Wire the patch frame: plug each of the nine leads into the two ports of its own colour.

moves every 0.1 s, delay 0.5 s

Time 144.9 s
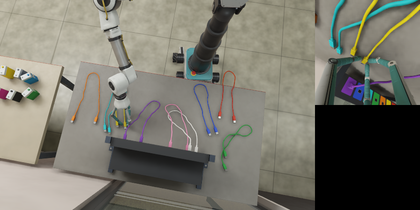C578 R457800284505581441599502511013t500477700i507504699m494502697e451691404

Ri489483493m514487493
Ri490481492m513486493
hold
hold
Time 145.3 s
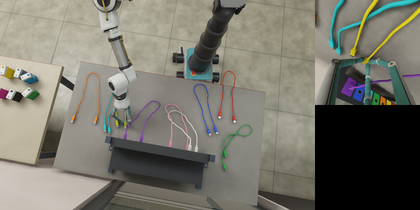C578 R457800284505581441599502511008t500483698i503505698m494505699e451691404

hold
R500497510
R499495519
R498492528
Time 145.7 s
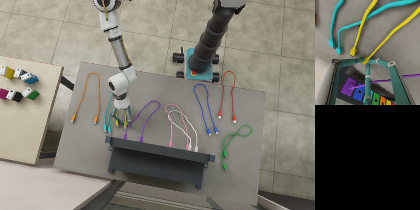C578 R457800284505581441599502511008t500481698i504504698m495503698e451691404

R498486530
R500471523
R501454513499501500500
R502440506500503500500
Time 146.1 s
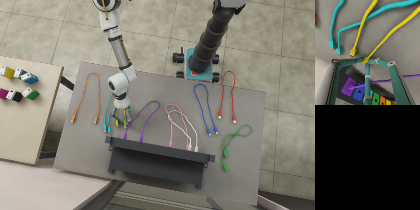C578 R457800286504581442599502511007t500481698i505503698m496503698e451690406

R503432503500504499500
R504429502500505499500
R504429501500505499500
R507430499500505499500
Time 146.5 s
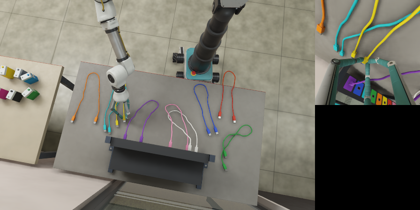C578 R456793294504581441599503510007t500481698i505502698m496503698e448682412

R513434495500505499500
R528450487500505499500
R545468478500505499500
R557485471501505499500
